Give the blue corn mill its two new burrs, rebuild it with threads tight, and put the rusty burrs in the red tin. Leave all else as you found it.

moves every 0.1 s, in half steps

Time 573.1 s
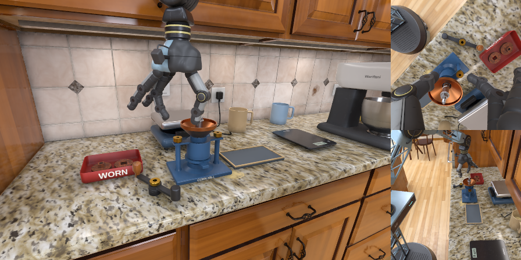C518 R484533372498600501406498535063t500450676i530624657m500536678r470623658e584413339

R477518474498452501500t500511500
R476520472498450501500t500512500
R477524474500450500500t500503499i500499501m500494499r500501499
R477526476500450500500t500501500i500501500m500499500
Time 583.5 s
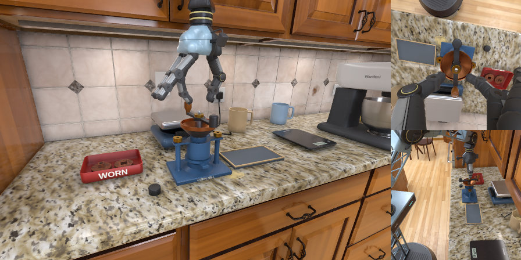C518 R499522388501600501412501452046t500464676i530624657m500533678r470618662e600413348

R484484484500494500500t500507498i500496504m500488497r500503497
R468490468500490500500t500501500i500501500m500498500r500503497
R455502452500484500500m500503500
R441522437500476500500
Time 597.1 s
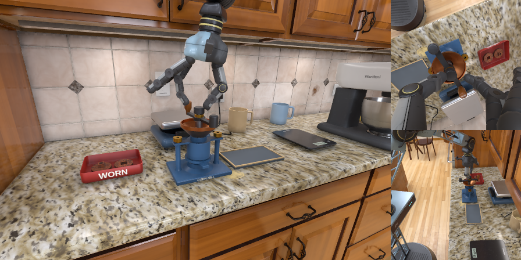C518 R497525386483599501401483502040t500465676i530624658m500529678r470624658e605409343

R465504471
R460502486t500501500
R457502504t500504500
R463504521t500506499
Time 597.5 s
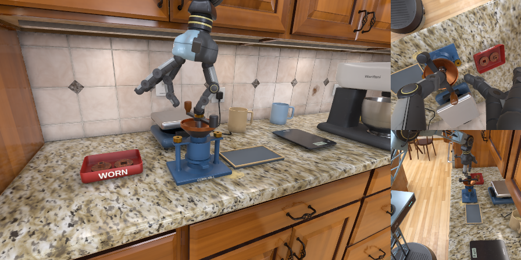C518 R489525382484599501401484503044t500462677i530624658m500529678r470624658e599410344

R475506538t500507499
R490504547t500505499
R507504546t500502500
R522500535
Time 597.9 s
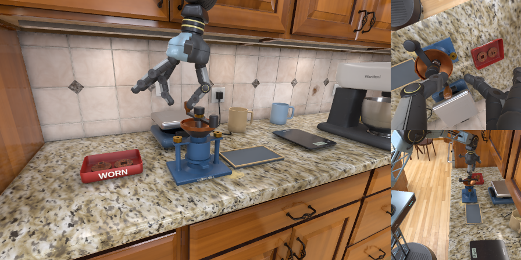C518 R486526391484599501401484503035t500471675i530624658m500529678r470624658e597414349

R533500523t500498501
R541500510t500495501
R544500494t500493501
R536500475500500494500t500491502
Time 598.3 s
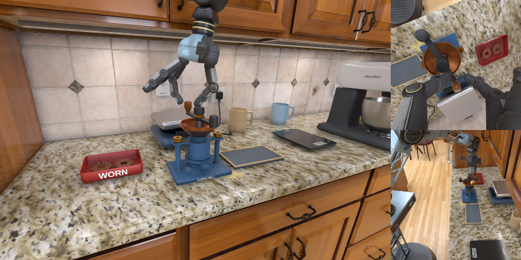C518 R494526394483598501402483503031t500474675i530624658m500529678r470624658e602412348

R523506463499500485500t500490502
R514512466499500479500t500492502
R514524479498502475500t500494501
R513524494497502480500
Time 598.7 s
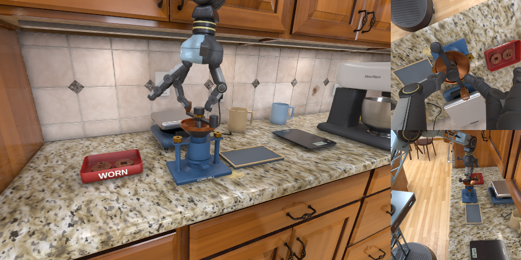C518 R498528388495600501400495503041t500465676i530624658m500529678r470624658e598412346

Rt500501500r500501499
Rt500503499i500501500
Rt500504499
R502500499
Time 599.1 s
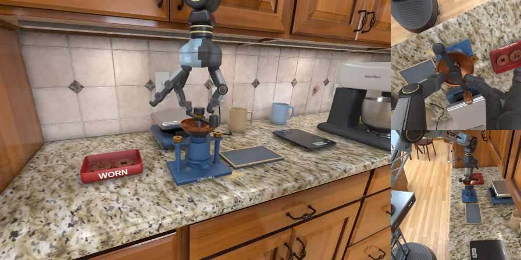C518 R499529388500600500400500503039t500466676i530625657m500529678r470624657e596413346

R497494499501500504500t500502500
R493484498501500515500
R489480491501500521500
R486486477499500523500
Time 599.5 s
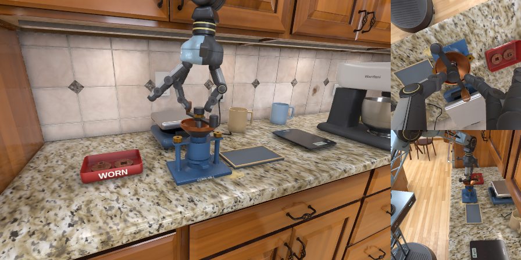C518 R498527388492600501400492503039t500467676i530624657m500529678r470624657e600411345

R475492470500500519500
R465498471t500503499
R458500489t500504499
R458502506t500505499
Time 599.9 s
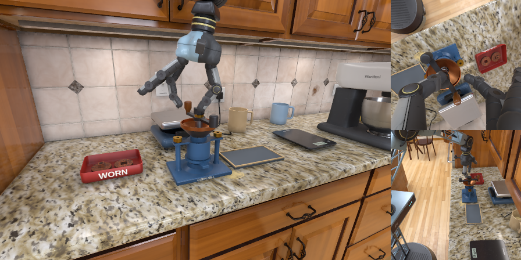C518 R491526382484599501401484503040t500466676i530624657m500529678r470624657e600409343

R465502522501498502500t500505499
R476504535
R490502546e495520529
R506502542e506516525
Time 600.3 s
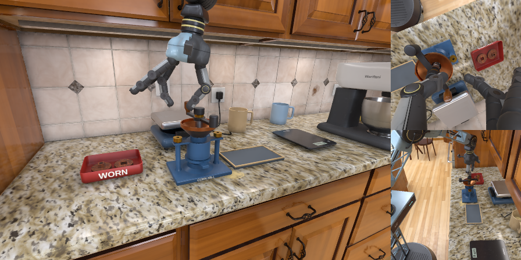C518 R486526388483599501401483503035t500471675i530624657m500529678r470624657e597414348

R522500535t500499501
R533500523t500498501
R539500510t500495501
R544500494t500492502
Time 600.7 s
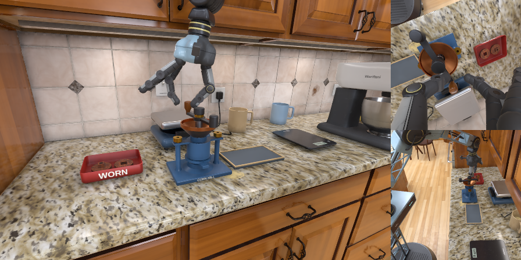C518 R491526394483598501402483502031t500475674i530624657m500529678r470624657e601414349

R539500477t500491502
R527502461t500489503
R510504454t500491502
R493504454
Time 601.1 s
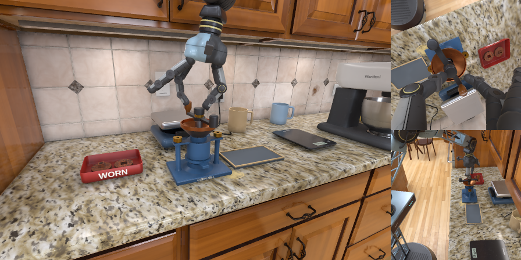C518 R497526389483598501402483502039t500467676i530624657m500529678r470624657e605409344

R479504461
R466504473
R468502479t500503500
R480502479t500505499
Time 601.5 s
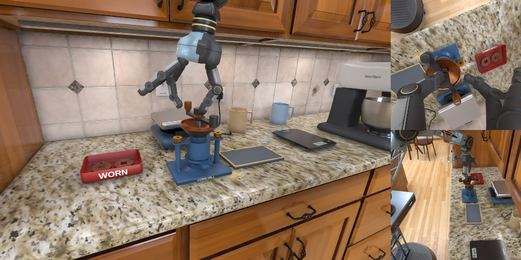C518 R492526382483599501401483503045t500461677i530624657m500529678r470624657e601409343

R506502485499500496500t500507499
R535502499500500487500
R544508523499500479500t500504499
R532520544499500477500
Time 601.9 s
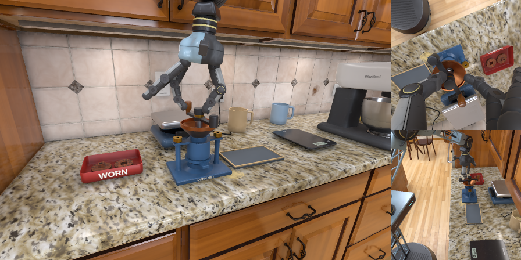C518 R497527382491600501400491503039t500467676i530624657m500529678r470624657e600409342

R515522546498500482500
R506512525
R503500503501500496500
hold
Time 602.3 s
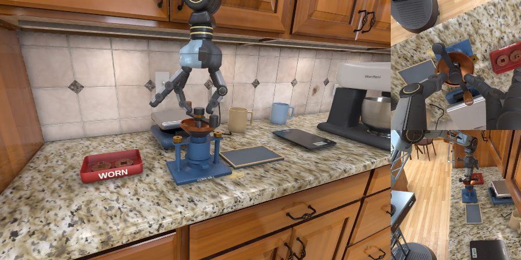C518 R499530388500600500400500503038t500468676i530624657m500529678r470624657e597413347

hold
Rt500503500m500498500
Rt500505500m500496500
hold
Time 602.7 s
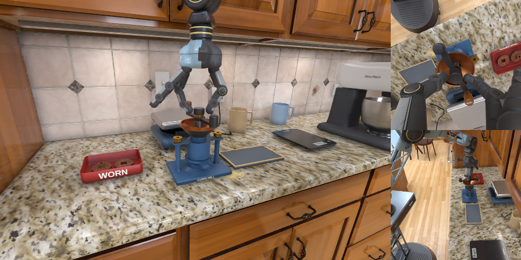C518 R499530388500600500400500503034t500470676i530624657m500527678r470624657e596413347

Rt500505500m500496500
Rt500505500m500496500
Rt500505498m500493498r500499500
Rt500517494i500495504m500474490r500496504
Rt500527488i500493506m500459479r500493506
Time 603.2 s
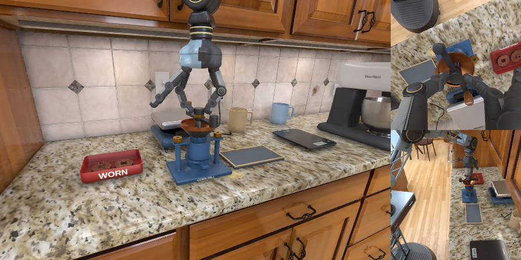C518 R499530388500600500400500503027t500474676i530624658m500524677r470623658e596413347

R500500500500518500500t500530486i500493506m500456476r500492506
R500498500500550500500t500531486i500492506m500456476r500492506
R499498498500572500500t500529487i500492506m500457477r500492506
R499498498501578502500i500492506r500492505
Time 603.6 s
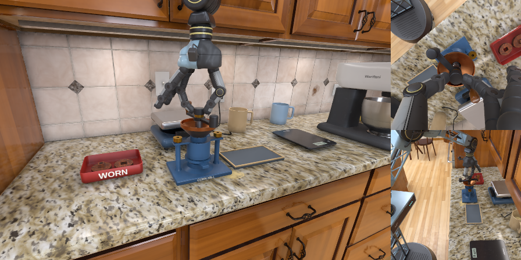C518 R499530388500600500406500533025t500475675i530614666m500523677r470614666e594412344

R500498500501580502500i500492505m500457478r500492505
R500498500500580500500i500492505r500492505e487492481
R500498500500580500500i500494504r500492505
R500498500500580500500i500493504m500458478r500492505
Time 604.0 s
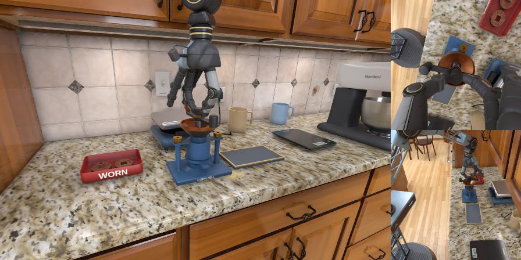C518 R499530388500600500440500580025t500475675i530605672m500523677r470604672e591410339

R500498500500580500500
R500498500500580500500i500498501r500496502
R500498500501580502500t500528488i500498501
R500498500501580502500
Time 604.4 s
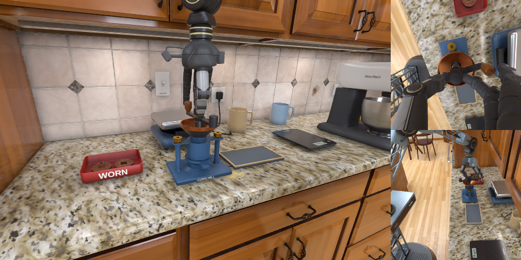C518 R499530388500600500487500599025t500475675i530601674m500523677r470598675e588409334

R500498500500580500500
R500498500500580500500m500459479r500498500
R500498500500580500500
R502498499500580500500
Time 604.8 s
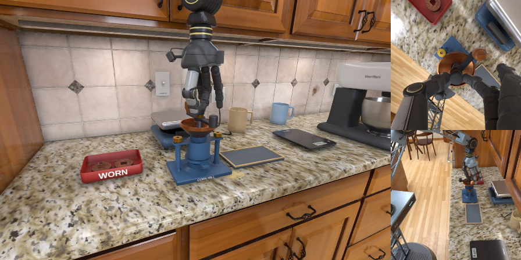C518 R499531388500600500550500587024t500476675i530599675m500523677r470595676e585409330

R502498499500580500500
R504498499500582500500
R503496497500566500500e494498489
R505498496500534500500t500527488i500499500r500499501
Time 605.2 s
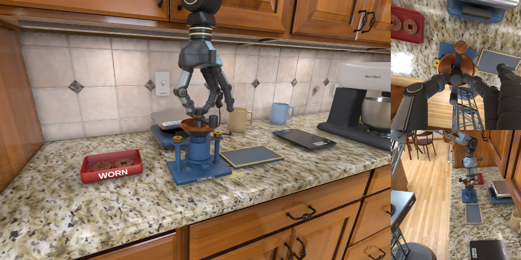C518 R499531389500600500585500552024t500476675i530599675m500523677r470595676e582408327

Rm500460480
Rt500526489i500499500
R504498494i500497501
Rt500514495i500499501m500479492
R504498494500498500500t500501500i500501500m500499500
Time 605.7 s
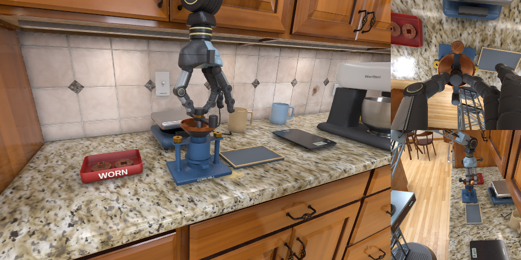C518 R499531389500600501589500546025t500475675i530597676m500524677r470594677e582408327

R504496494t500499500m500501500r500501500
hold
R503494497t500500499m500499499
R502488499t500500499m500499499
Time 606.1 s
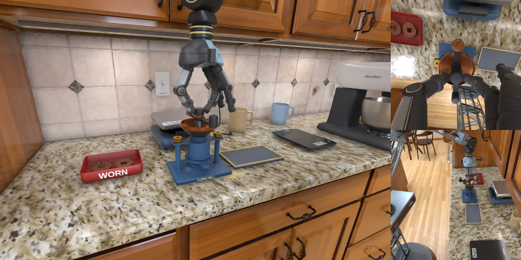C518 R499530388500600501589500546030t500473675i530598675m500526678r470595676e583408327

R502476499t500496500i500502499m500503500r500501499
R502464499t500490500i500514492m500509500r500514492
R501456497t500487501i500520487m500512501r500517490
R503450495t500486501i500519487m500513501r500519488
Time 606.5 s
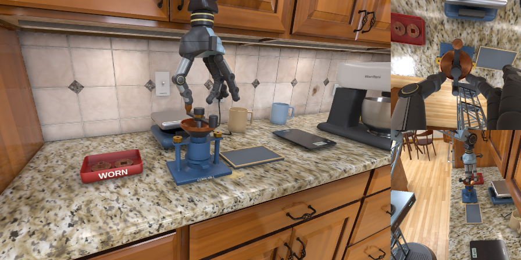C518 R500522388500600501589500546048t500464676i530613667m500535678r470608669e585406325

R507446483t500487500m500512500r500516489
R514446466t500488500i500508493m500511500r500513490
R520452453i500505495
R521460449r500503497
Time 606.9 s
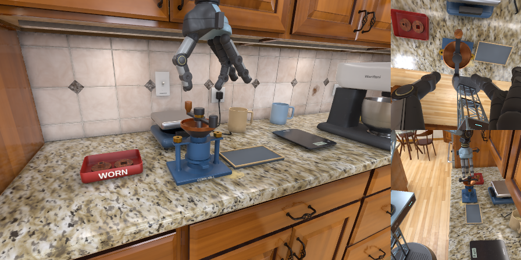C518 R503511380499600501589500546071t500452676i530623658m500547678r470621660e591402318

R519472456i500503498m500502500r500504496
R514482466
R508490480t500499500
R504496492r500503497
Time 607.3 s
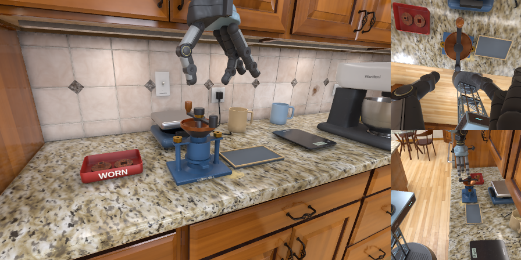C518 R505508374499600501589500546074t500450676i530625657m500548678r470621660e595398312

hold
R500500500
Rr500503497
hold
Rr500503497
Rr500503497
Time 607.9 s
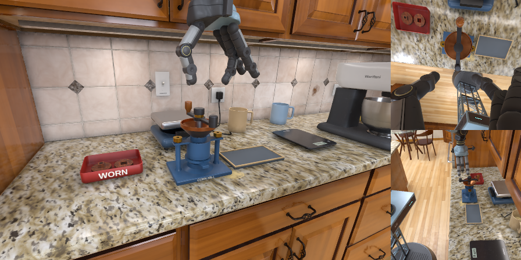C518 R505508374500600501589500546074t500450676i530625657m500548678r470618663e595398312

Rr500503497
Rr500503497
Rr500503497
Rr500504496
hold
Rr500506495
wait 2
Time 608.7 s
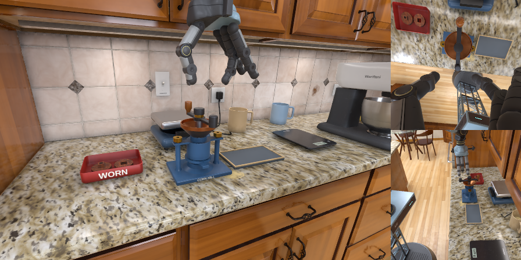C518 R505508374500600501589500546074t500450676i530625657m500548678r470616664e595398312

Rr500505496
Rr500505496
Rr500505496
Rr500504496
Rr500503497
done
